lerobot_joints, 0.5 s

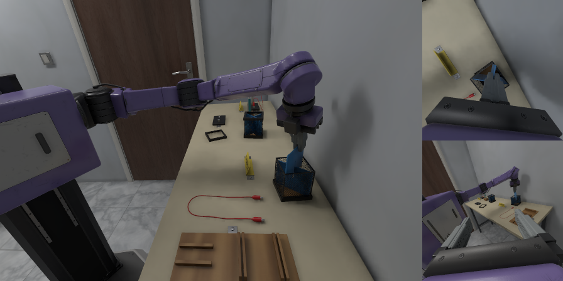R joints 149 104 43 132 2 -68 133, 352 -173 301, 2 100 -7, 100 -3 -4, 94. L joints 88 52 108 58 16 129 40, 605 518 152, 3 29 -96, 100 -8 0, 2. Torso joints 660. Base. Camera 749 7 444, -60 65 -47, 76 64 -9
{"right_j1.pos": 148.9, "right_j2.pos": 103.9, "right_j3.pos": 43.5, "right_j4.pos": 132.1, "right_j5.pos": 1.9, "right_j6.pos": -68.4, "right_j7.pos": 133.5, "right_grip.pos": 100, "left_j1.pos": 88.3, "left_j2.pos": 51.7, "left_j3.pos": 108.0, "left_j4.pos": 57.9, "left_j5.pos": 16.2, "left_j6.pos": 128.9, "left_j7.pos": 39.9, "left_grip.pos": 2, "t1.pos": 660.1, "forward.pos": 0.0, "left.pos": 0.0, "turn_left.pos": 0.0}

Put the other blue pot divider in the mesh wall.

{"right_j1.pos": 148.9, "right_j2.pos": 103.9, "right_j3.pos": 43.5, "right_j4.pos": 132.1, "right_j5.pos": 1.9, "right_j6.pos": -68.4, "right_j7.pos": 133.5, "right_grip.pos": 100, "left_j1.pos": 80.4, "left_j2.pos": 52.8, "left_j3.pos": 110.9, "left_j4.pos": 60.1, "left_j5.pos": 19.4, "left_j6.pos": 121.4, "left_j7.pos": 46.4, "left_grip.pos": 3, "t1.pos": 660.1, "forward.pos": -0.1, "left.pos": 0.0, "turn_left.pos": 0.0}
